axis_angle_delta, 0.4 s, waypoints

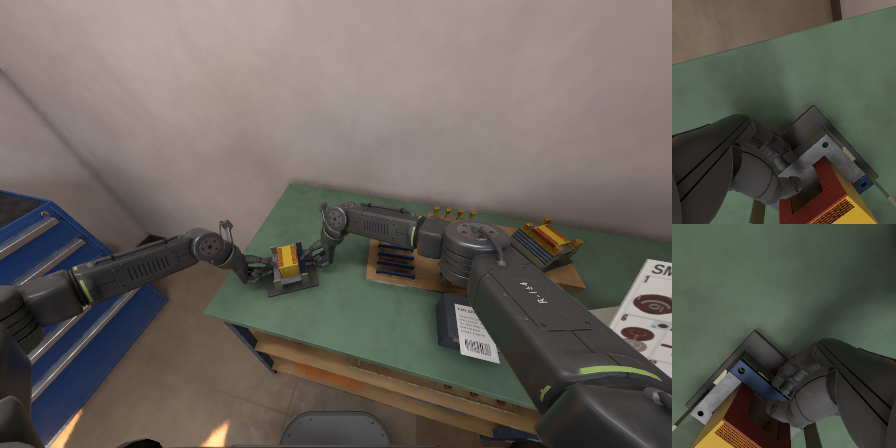R 531 91 897, -23 85 -47, 13 -45 -88, 13, tips 12 27 105, 20 52 106, 6 53 106, -9 34 55, -18 33 50. L 502 193 899, 24 -88 -42, 11 -41 91, 14, tips 13 -26 105, 20 -53 105, 6 -53 105, -9 -34 56, -18 -33 50. Base. Head 0 46. Camera 135 1 1462, 69 0 -72, 0 -100 0

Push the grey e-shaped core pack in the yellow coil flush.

right position: 0.2 -0.8 0.3; gripper: 1.3; thumb: 0.0 0.0 0.0; index: 0.1 0.0 0.0; middle: -0.1 0.0 0.0; little: 0.0 0.0 0.0
left position: -0.2 0.9 0.2; rotation: 0.99 0.16 -0.03 0.2; gripper: 1.4; thumb: 0.0 0.0 0.0; index: 0.0 0.0 0.0; middle: -0.1 0.0 0.0; ring: 0.0 0.0 0.0; little: 0.0 0.0 0.0
base: 0.0 0.0 0.0
head: 0.1 0.0
